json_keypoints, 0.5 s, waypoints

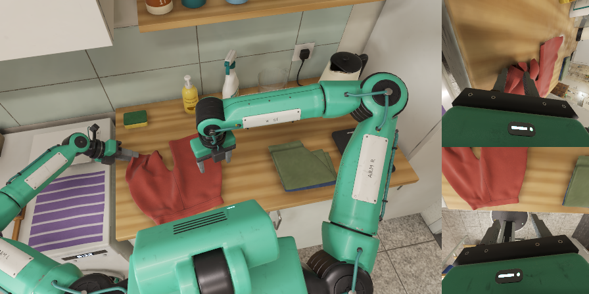R 427 -23 1126, 0 -1 -100, 30 -95 1, 70. L 623 282 910, 14 -70 -70, -13 -71 69, 35. Base. Camera -24 -6 1871, 56 -4 -83, -10 -99 -2
{"right": {"points": [426.9, -21.8, 1245.7, 413.5, 20.1, 1125.3, 440.8, -65.5, 1126.0]}, "left": {"points": [606.1, 365.6, 994.3, 619.7, 261.9, 929.3, 626.6, 301.1, 891.4]}, "base": [0.0, 0.0, 0.000]}

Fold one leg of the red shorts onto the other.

{"right": {"points": [426.7, -21.9, 1245.7, 413.3, 20.1, 1125.3, 440.6, -65.6, 1126.0]}, "left": {"points": [597.1, 319.0, 1011.6, 616.7, 248.2, 912.8, 625.6, 298.9, 893.5]}}
